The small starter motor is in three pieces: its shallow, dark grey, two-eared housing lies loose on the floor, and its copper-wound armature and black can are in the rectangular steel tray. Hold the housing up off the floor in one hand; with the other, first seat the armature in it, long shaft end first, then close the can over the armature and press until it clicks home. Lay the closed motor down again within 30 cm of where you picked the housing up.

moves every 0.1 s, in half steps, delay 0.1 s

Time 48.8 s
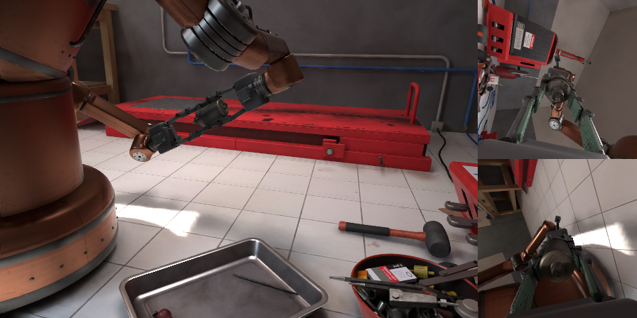C518 R485547504421548539544588481054e497492401 L474553508580453464457412520055e360520521

R502490494
R512484492
R517482489
R521482489
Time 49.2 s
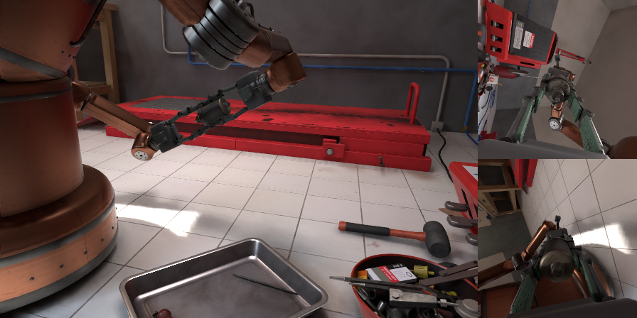C518 R488545503421548539543588481054e498491400 L477551507580452463457412520055e361520521

R516484491
R513490494
hold
hold
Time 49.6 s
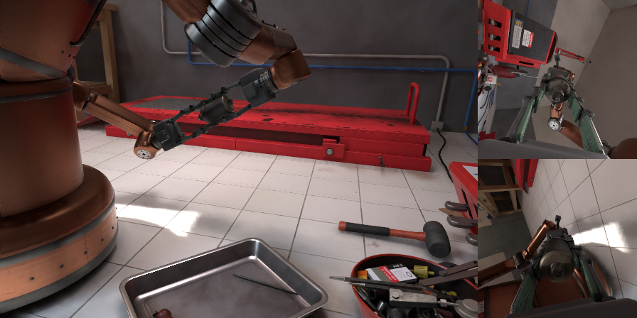C518 R489543502421548539543588480054e499490400 L478550506580452463457412520055e361520521

R502498501
R497500501500500500516
hold
R497500501
hold
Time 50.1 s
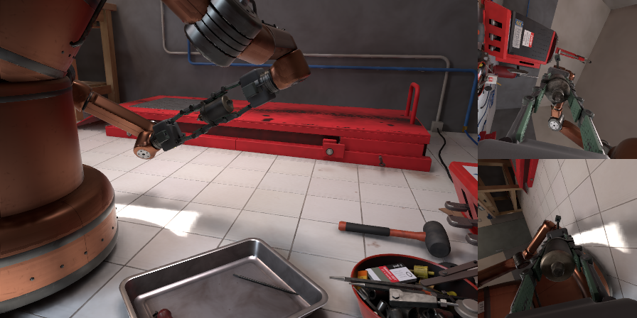C518 R489543502421548539543588480062e499491400 L478550506580453463457412520055e361520521

hold
hold
R500500500500502500500
R501498498503508497500
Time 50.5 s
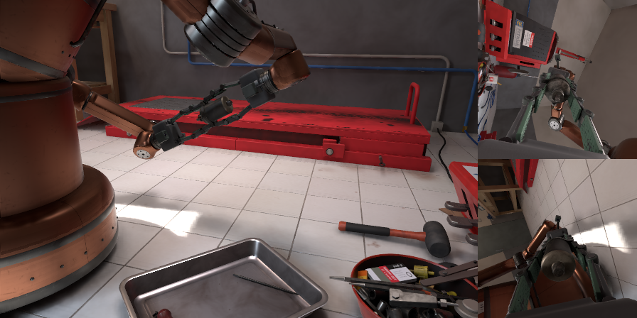C518 R489544502421548539543588480070e499491400 L478550506580453463457412520055e361520521

R501498498509518495500
R501496496516530493500
R501498496520538493500
R502496494523544492500
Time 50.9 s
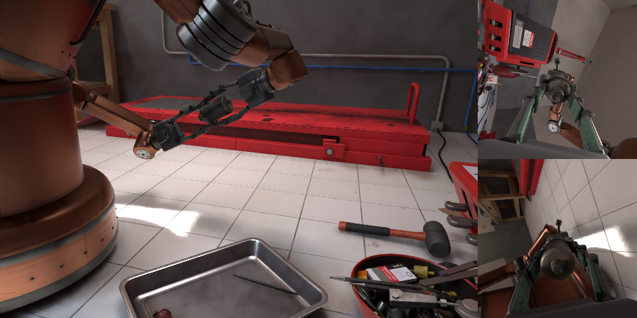C518 R489543502428547551544588480070e495493391 L478550506580453463457412520055e361520521

R504496495523546490500
R504496495523548490500
R504494495523548490500
R502494494525548491500
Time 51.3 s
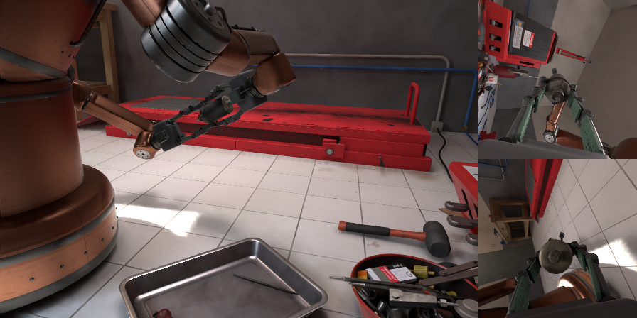C518 R490543501447543573543588480070e483496376 L478550506580453463457412520055e361520521

R504494495523546490500
R504496495521540491500
R503496497517532494500e432514459
R501498498512520496500
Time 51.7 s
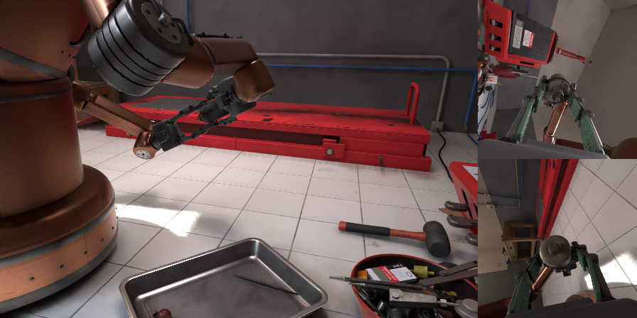C518 R491543500467536587543588480070e469500366 L478550506580453463457412520055e361520521

hold
R500500500503504499500
R500498500500502500460
R500498500500500500460
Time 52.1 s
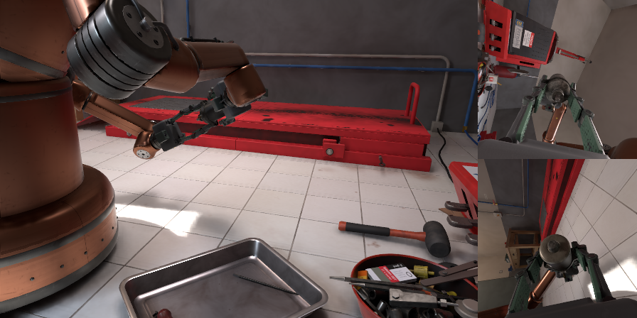C518 R491542500471534590543588481070e467500365 L478550506580453463457412520055e361520521

R498498499500500500460
R500500500500500500460
R500500500500500500460
R500498500500500500490
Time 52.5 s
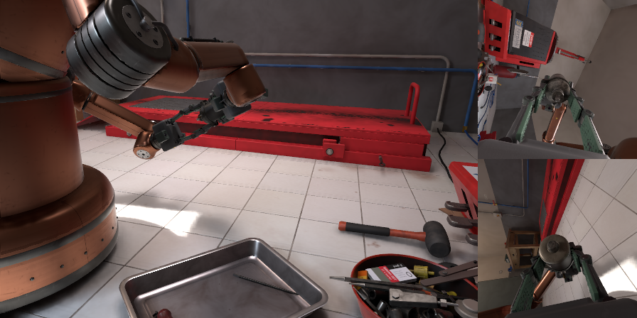C518 R491543500471534590543588481054e467500364 L478550506580453463457412520055e361520521

R500498500500500500490
R498498499500500500490
hold
hold
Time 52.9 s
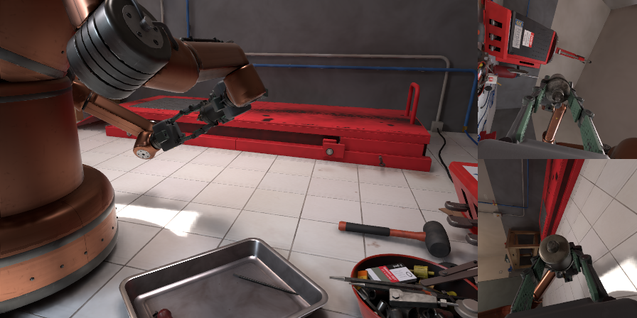C518 R491543500471534590543588481054e467500364 L478550506580452463457412520055e361520521

hold
R500498500
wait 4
R497496501
hold
hold
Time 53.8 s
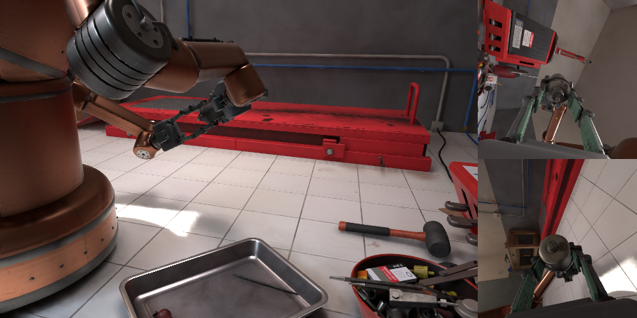C518 R491542500471534590543588480054e467500364 L478550506580452463457412520055e361520521

hold
L500498500500500500530
hold
hold
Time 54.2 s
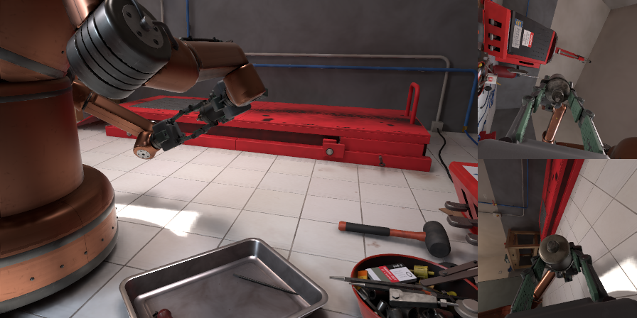C518 R491543500471534589543588480054e467500364 L478550506580452463457412520062e361520521

hold
hold
hold
hold
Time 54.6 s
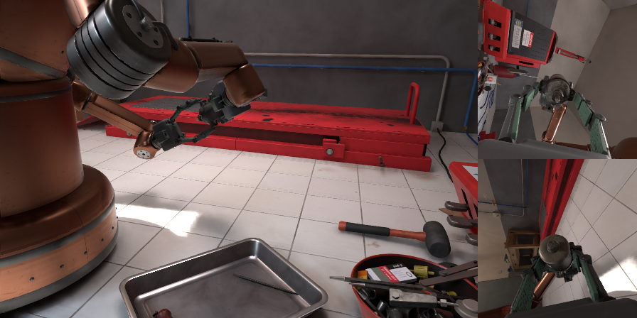C518 R490543500471534590543588480054e467500364 L478550506580452463457412520085e361520521

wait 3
R511490494 L490504503
R529480486 L477514510e494498489
R546482477500504506500 L459524518e490498487
R551494473499512514500 L446532524
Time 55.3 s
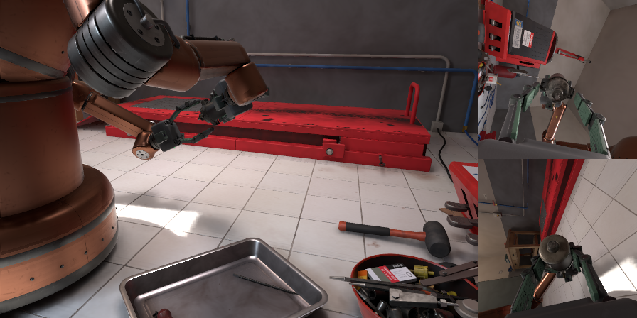C518 R494541499472534590543588480054e468499364 L475552507580452463457412520085e360520520

R548514471499520525500 L442534527
R541532473498528533500 L444532528
R534544474496532537500 L455524521
R530550477495532541500
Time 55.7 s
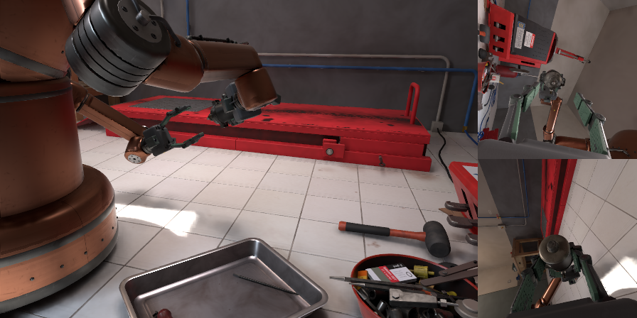C518 R501545494478531592526593475054e466500363 L467557511580452463457412520085e359520521

R530552477495532541500
R530552477495532541500
R528554477495532541500
R528554477495532539500
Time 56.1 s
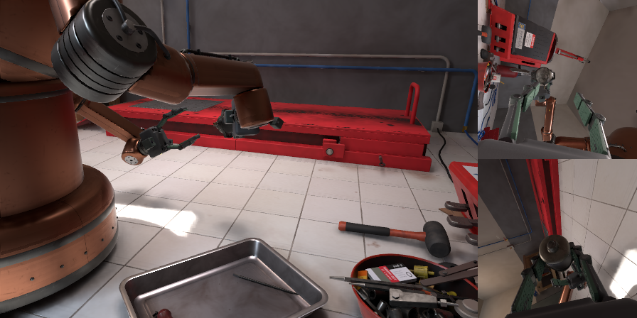C518 R505553491487530594500595469054e461502363 L465558512580452463457412520085e358520521

R530554477495532539500
R530552477495532541500
R528552477495532541500
R528554477495534541500
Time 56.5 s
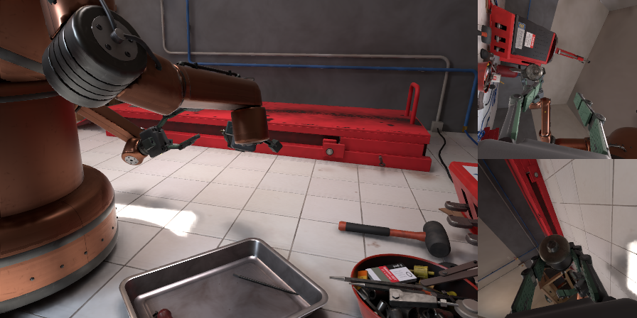C518 R510562488497531595473591469054e458504364 L465558512580452463457412520085e358520521

R528554477495534539500
R528554477497534540500
R530552477497532540500e502504507
R528552477497532542500e507500505
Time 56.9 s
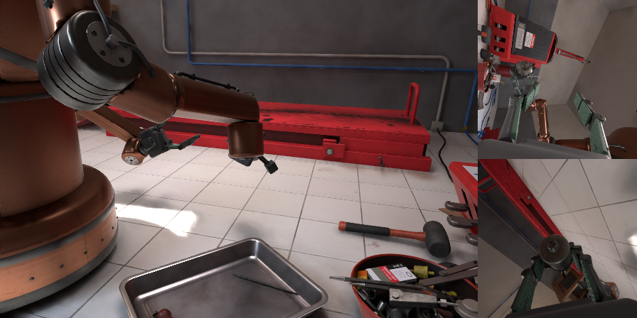C518 R515572484508534594449582475054e456505365 L465558512580452463457412520085e358520521

R530552477495532541500
R528552477495532541500
R528554477495532541500
R529554475495532539500
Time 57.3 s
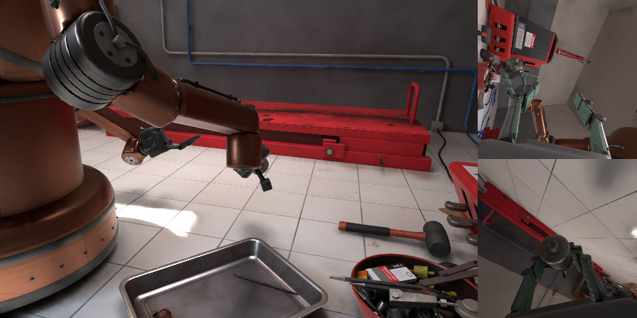C518 R519580481516539591428568484054e458505366 L465558512580452463457412520085e358520521

R528554477495532539500
R530552477495532539500
R528552477495532541500
R529552475495532541500
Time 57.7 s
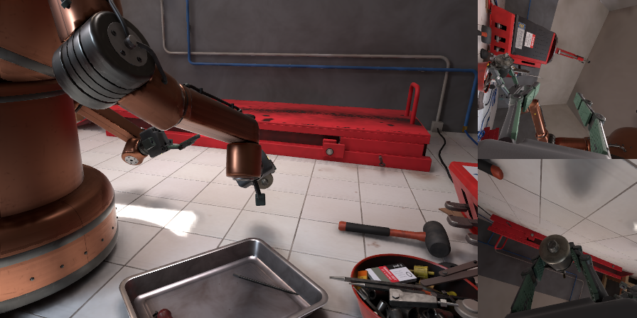C518 R524590477522546586413550496054e462504368 L465558512580452463457412520085e358520521

R529552475495532539500
R529554475495532539500
R528552477495532539500
R529552475495532541500
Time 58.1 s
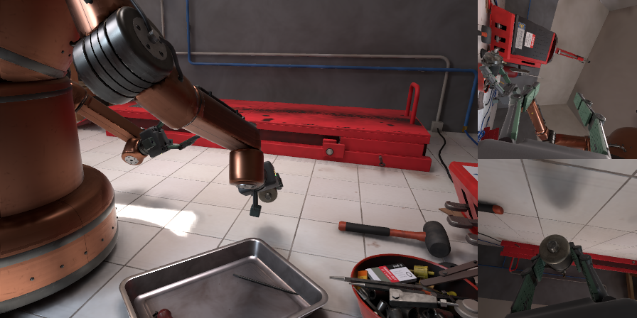C518 R528599474526553581405530511054e468502370 L465558512580452463457412520085e358520521

R531552476495532541500
R531552476495532541500
R528560477496530537500
R525570480497526531500e509522559
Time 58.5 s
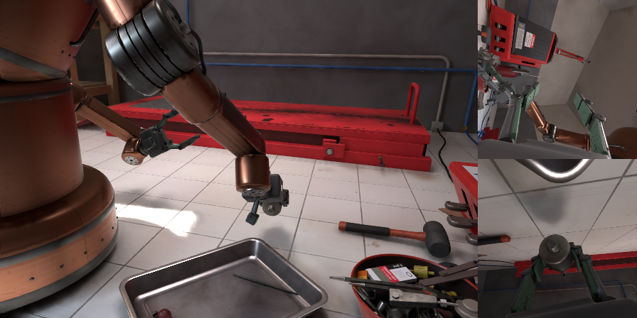C518 R533608470527561575404509527054e478500375 L465558512580452463457412520085e358520521

R518580486498518521500e476546577
R510582491499512513500e462556592
R504572495e465550594
R497556497e475534580
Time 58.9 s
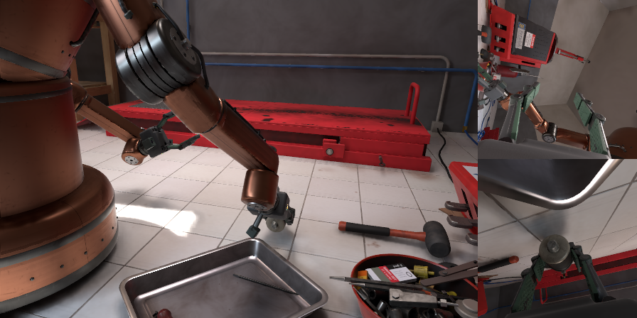C518 R536620468526564572406499535054e473507389 L465558512580452463457412520085e358520521

R494536498e487520555
Re495510528
hold
hold
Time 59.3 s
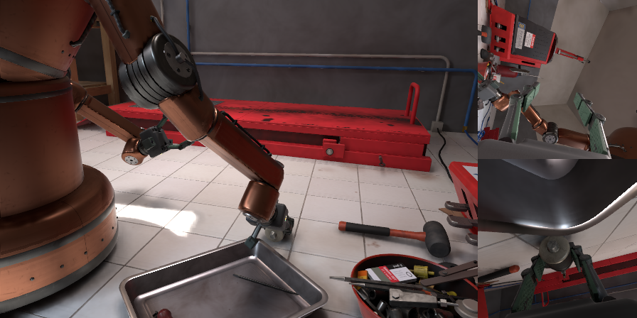C518 R535625468527565572407499536054e472509396 L465558512580452463457412520085e359520521

hold
R498498499
R498500499
hold
R499502502500500500532
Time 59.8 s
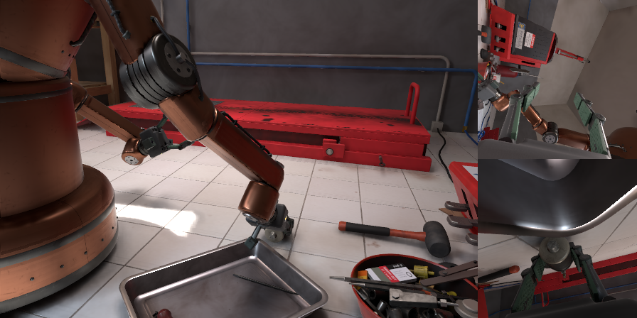C518 R535626468527565571407499535054e472510396 L465558512580452463457412520085e359520521

hold
hold
hold
hold
